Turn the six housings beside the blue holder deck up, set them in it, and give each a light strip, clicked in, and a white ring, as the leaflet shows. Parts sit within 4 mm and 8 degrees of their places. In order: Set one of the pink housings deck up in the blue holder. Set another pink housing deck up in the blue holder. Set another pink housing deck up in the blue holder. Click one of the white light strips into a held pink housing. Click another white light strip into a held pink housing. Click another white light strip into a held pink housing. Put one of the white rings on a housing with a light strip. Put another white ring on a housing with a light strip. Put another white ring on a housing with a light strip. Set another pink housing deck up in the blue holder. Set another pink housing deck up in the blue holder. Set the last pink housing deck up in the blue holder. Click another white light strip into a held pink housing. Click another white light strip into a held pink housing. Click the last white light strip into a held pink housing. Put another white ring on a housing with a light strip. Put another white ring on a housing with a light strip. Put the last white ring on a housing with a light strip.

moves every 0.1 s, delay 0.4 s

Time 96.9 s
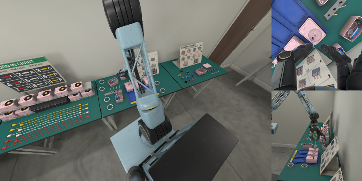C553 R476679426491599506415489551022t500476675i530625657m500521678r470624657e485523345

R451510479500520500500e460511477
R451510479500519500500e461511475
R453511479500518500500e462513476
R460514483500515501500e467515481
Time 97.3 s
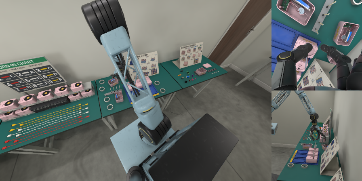C553 R456683417493599507433490573022t500476675i530625657m500521678r470624657e470526338

R470516488500511500500e473515488
R485511494501506500500
R495504498
R500500499500500501500
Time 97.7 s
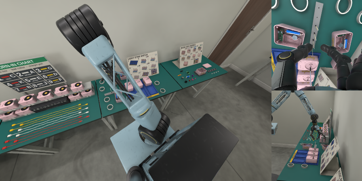C553 R438687410495599509453490588022t500476675i530625657m500521678r470624657e458530330

R501500500
hold
R501502500
R501512501
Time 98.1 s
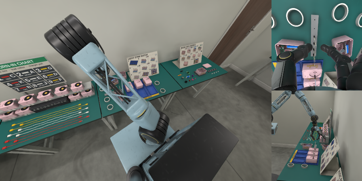C553 R430691407496599510463489592022t500476675i530625657m500521678r470624657e450534327

R501525501t500501501m500498500
R500537501t500504501m500494500
R500541501
R500534500t500505500m500494500
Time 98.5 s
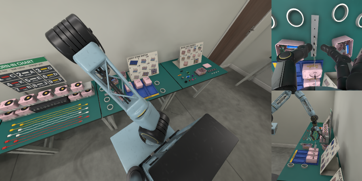C553 R430692407496599510463489592022t500476675i530625657m500521678r470624657e450535329

R500522500t500506500m500494500
R500509500t500506500m500494500
Rt500506500m500494500
R500500500t500506500m500494500
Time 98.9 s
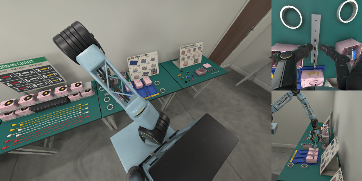C553 R430705407496599510462490592016t500478676i530625657m500517678r470624657e447542335

Rt500506500
Rt500501499m500498499
Rt500504498i500498502m500492496r500498502
Rt500507496i500493506m500487493r500494505
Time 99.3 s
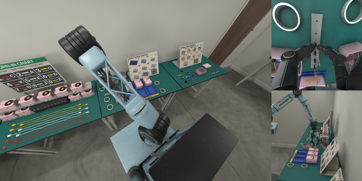C553 R430711407496599510462489592001t500485676i530625657m500510679r470624657e447545339

Rt500510496i500493506m500485493r500493506
R501499500i500492506r500492506
R501493500t500509496i500492506r500492506
R500486500i500492506r500492506
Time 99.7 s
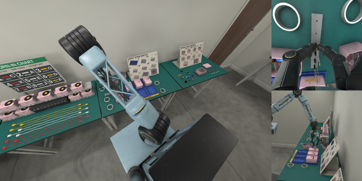C553 R430711407496599510462489592000t500487676i530625657m500508678r470624657e447545339

R500475500i500492505r500492505e500488482
R500467500i500492505r500492505e502484477
R500462500i500492505r500492505e507480478
R503463501500499499500i500492505r500492505
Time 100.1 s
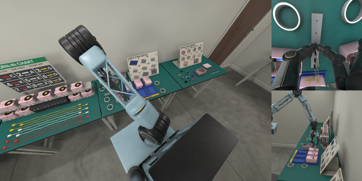C553 R431710407496599510462489592000t500488676i530615664m500507678r470615664e447544339

R507465503500497499500i500492505r500492504
R510467504500494499500i500494503r500493504
R517470507500491500500r500494503
R522473509499489500500
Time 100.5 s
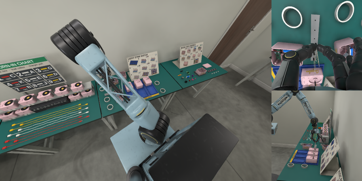C553 R431698407495599510463489592000t500488676i530606671m500507678r470606670e449537331

R528476512499486500500i500498501
R531479514500483500500
R535482515500481500500
R536484516500481499500
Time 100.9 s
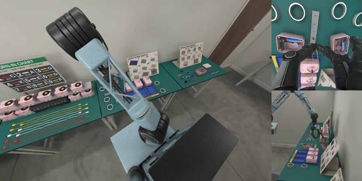C553 R436683409495599510453489588000t500488676i530597675m500507678r470596676e460527327

R536485516500481499500e527492510
R536487515500481500500e526493511
R537489515500481500500
R537492515500481500500
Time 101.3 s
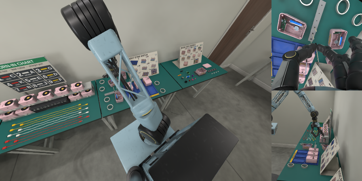C553 R449674415492599508433489573000t500488676i530596676m500507678r470595676e473521332

R536494516500481500500
R535495516500481500500
R536497516500481499500
R536500515500481499500
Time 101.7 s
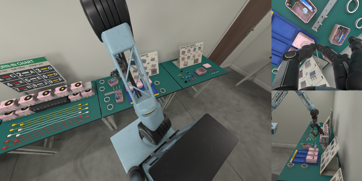C553 R464669421491599506415489552000t500488676i530596676m500507678r470595676e484518336

R536502515500481500500
R537503516500481500500e518506518
R536505515500481500500
R535507514500481500500
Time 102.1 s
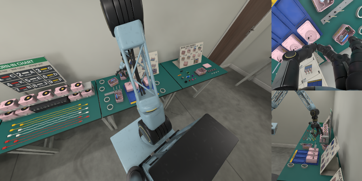C553 R477667427490599503405489529000t500488676i530596676m500507678r470595676e492518341

R536509515500481500500
R536512515500482500500
R531515514501484500500
R527519511501486500500
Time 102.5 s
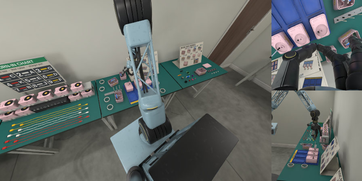C553 R494669433489599500401489498000t500488676i530596676m500507678r470595676e503521351

R520523509500489500500
R514528506500493499500
R506533503e500517519
R502533501501499500500e498517518
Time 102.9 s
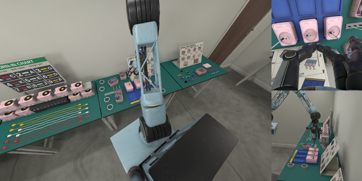C553 R508674439490599497404489473000t500488676i530596676m500507678r470595676e510526359

R501527500
R501518500
R500508499
hold
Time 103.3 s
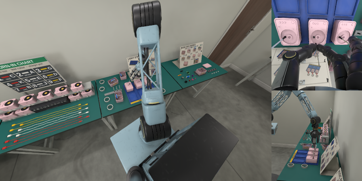C553 R513687441490599496407490464000t500488676i530596676m500507678r470595676e512533368

hold
R500500500500499500500
hold
R500500500500500500500
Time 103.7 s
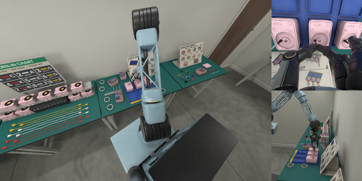C553 R513693441490599496407489464000t500488676i530596676m500507678r470595676e512535370

hold
R500502500
R500504500
R500506501
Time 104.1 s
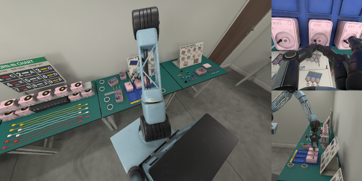C553 R513693441490599496408489463000t500488676i530596676m500507678r470595676e512535370

R500506501
R500506501
R500505501
R500505500
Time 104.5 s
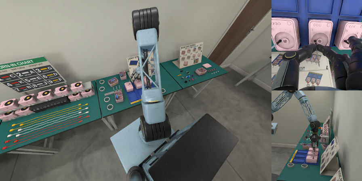C553 R513695442490599496408489463000t500488676i530596676m500507678r470595676e512536371

R500506500
R500506500
R500506500
R500506500
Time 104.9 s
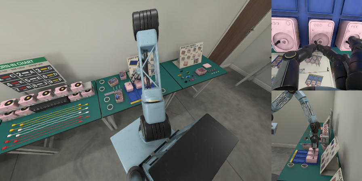C553 R513697442490599496408489463000t500488676i530596676m500507678r470595676e512538373

R500505500
R500503500
hold
hold
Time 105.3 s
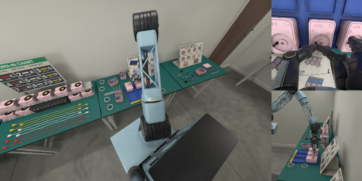C553 R513700442490599496408489463000t500488676i530596676m500507678r470595676e513539374

Rt500504498m500493497
R500501499t500499500m500499500
Rm500501500
Rt500499500
Rt500499500m500501500
R500499500t500499500m500501500
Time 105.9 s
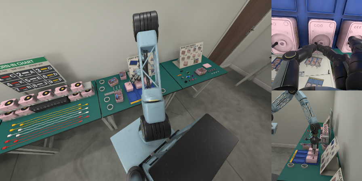C553 R513700442490599496408489463000t500488675i530596676m500508678r470595676e513539374

R500492500t500495500i500502499m500505500r500502499
R500481500t500490500i500515491m500511500r500515492
R500466500t500489500i500520488m500512500r500519489
R500456500t500493500i500522486m500508500r500518489e496477477
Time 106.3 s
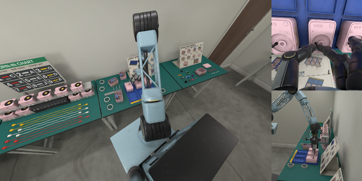C553 R513700442490599496408489463000t500486675i530596676m500509678r470595676e513539374

R500460500t500497500i500515490r500515489
R500472499i500509492r500511491
R500487500i500504496r500508493
R500496500i500505496
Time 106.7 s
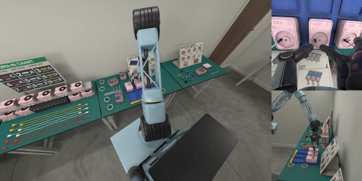C553 R513690442490599497408490463019t500477676i530611668m500520678r470610668e513535370

Ri500503497
Ri500503497r500501499
Ri500504496
Rt500490504i500501499m500510503r500496504
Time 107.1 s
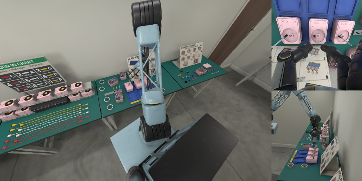C553 R513680442490599496408489463022t500476676i530620661m500521678r470623658e512529363

Rt500468508i500495504m500526505r500485512
Rt500445504i500483511m500551504r500474518
Rt500445498i500476514m500553499r500475516
Rt500456493i500481510m500539496r500479511
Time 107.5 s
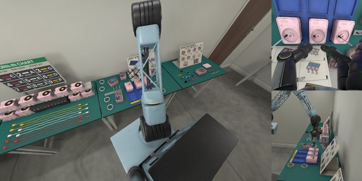C553 R513680442490599496408489463025t500475676i530619662m500523678r470624657e512529363

Rt500477493i500491503m500524494r500488505
Rt500488495
Rt500496497m500506498
R501498500500501500500t500499499i500500498m500499499r500498500
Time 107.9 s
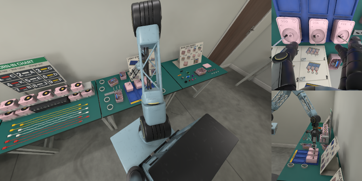C553 R513680442490599496408489463127t500424681i530596678m500574683r470599675e512529364

R507491501500505499500t500504500i500495500m500494500r500495500
R514483501499511499500t500507500i500491500m500491500r500492500
R521482501499515499500t500510500i500490500m500490500r500490500
R525487502499518499500t500510500i500490500m500490500r500490500
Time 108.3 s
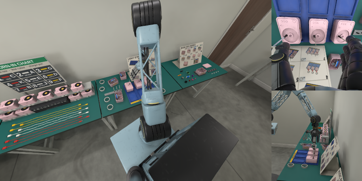C553 R514680442490599496407490464152t500409676i530590678m500589678r470590678e512529363

R526491503499519498500t500509500i500490500m500490500r500490500
R525492503498520498500t500507500i500490500m500490500r500490500
R525493502498520499500t500506500i500490500m500489500r500489500
R526495502498519499500t500506500i500490500m500489500r500489500e499502502
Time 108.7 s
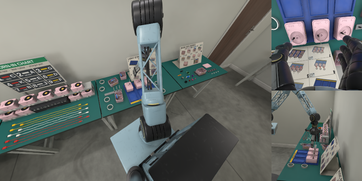C553 R521674442491600497402491483135t500419676i530578679m500577678r470578679e513526361

R526497502498519499500t500507500i500490500m500489500r500489500
R525499502499519498500t500508500i500490500m500489500r500489500
R525501502499519498500t500509499i500489500m500490500r500489500
R526502502498519499500t500509499i500491500m500495500r500496500
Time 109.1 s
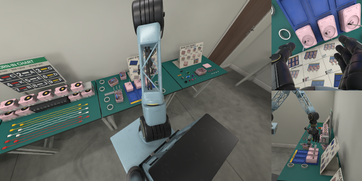C553 R531671443492600497401492509117t500426677i530568679m500566678r470567679e514526360

R526504502498519499500t500510500i500496500m500496500r500496500
R526506502498520499500t500510500i500497500r500497500
R525508502498519500500t500499500i500499500m500499500r500499500
R525509503498519500500t500502500i500496500m500497500r500497500
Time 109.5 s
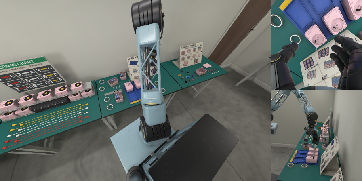C553 R543671444493600497408495539094t500436676i530554679m500553678r470553678e514528363

R526511503498519500500i500499500m500499500r500499500e503513514
R526513502498519499500t500505500
R526515502499519500500
R525517502499519500500t500504500
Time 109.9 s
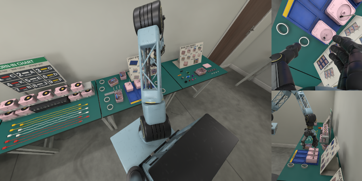C553 R552674445493600496421496561087t500441676i530552679m500551678r470552678e516531367

R524519501498518500500t500501500i500499500m500499500r500499500
R521522502498516500500t500505500i500497500m500497500r500497500
R517526501499512500500t500502500i500500499m500501500r500500499
R512530500500509500500t500503500i500499500m500499500r500499500
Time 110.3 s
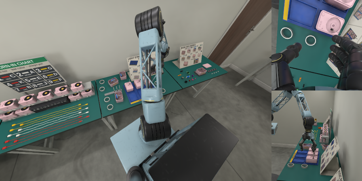C553 R564680446492600496444499583082t500445676i530550679m500550678r470551678e519539374

R506533500500505500500t500500499i500502500m500502500r500501500e505520515
R502535501500502500500r500501500e503521515
R501528500501501500500e503516511
R501519500
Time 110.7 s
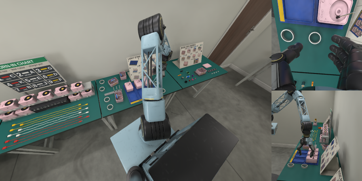C553 R571689446491599495459501591079t500447676i530549678m500549678r470549678e522545380

R500508499
R500503500
hold
hold
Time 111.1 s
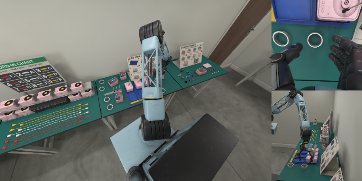C553 R572702447490599496463500593080t500447675i530550678m500550678r470550678e524554386

R499508498
R499518496t500502501i500498500m500498500r500498500
R499525495t500506501i500495500m500495500r500495500
R499526496t500509501i500492500m500491500r500491500
R500520497t500511500i500489500m500489500r500489500
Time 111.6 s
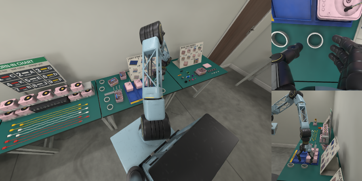C553 R572703447490599496463500593080t500447675i530550678m500550678r470550678e525554387

R500513499t500506500i500494500m500494500r500494500
Rt500504499i500498500m500498500r500498500
R500502500t500501500i500498500m500499500r500499500
Ri500495500m500499500r500495500
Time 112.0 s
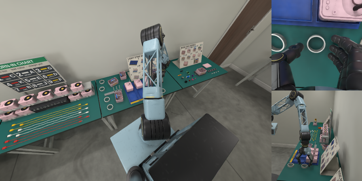C553 R572713445490599496463500593068t500453676i530545678m500544678r470544678e527559390

Rt500503500i500498500m500498500r500498500
Rt500507499i500497499m500496499r500498499
Rt500510498i500497499m500495499r500498499
Rm500494499
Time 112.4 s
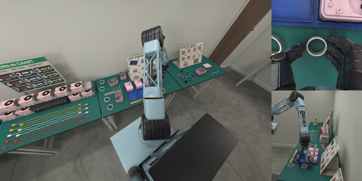C553 R572716445490599496463500593060t500458676i530540678m500541678r470540678e527560391

Rt500509499i500497500m500491499r500496500
R499497500m500490499
R499484500i500498500m500489499
R498469500i500498500r500498500
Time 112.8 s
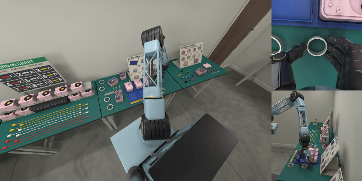C553 R572716445490599496463500593058t500461676i530536678m500541678r470536677e527560391

R494457501500500499500m500489499e484475484
R488452503t500506499m500490499e479473481
R481451505500500498500t500505499m500491499r500501500e476472479
R478452505501500498500t500504499i500501500e476473478
